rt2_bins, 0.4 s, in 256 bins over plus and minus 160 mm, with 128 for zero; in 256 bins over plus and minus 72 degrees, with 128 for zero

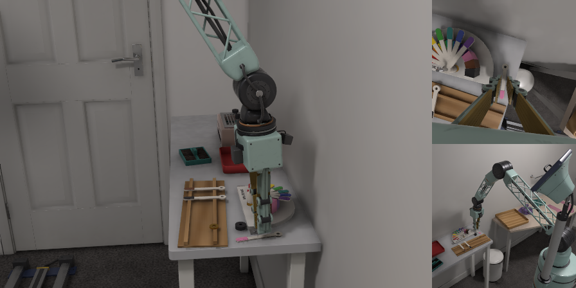R 905 68 45, 7 1 -100, 14 -99 0, 18. Base. Camera 723 -995 649, 6 93 -35, 100 -8 -2

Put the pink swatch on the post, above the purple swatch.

0 138 130 128 129 120 130 230 128 128 128
